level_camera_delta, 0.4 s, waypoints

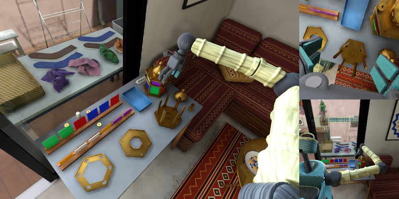R 190 636 691, -19 98 -9, 70 20 69, 112. Base. Camera 948, 10 77 63, 99 -13 0

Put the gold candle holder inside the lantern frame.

R639566521505505488501 B500500500
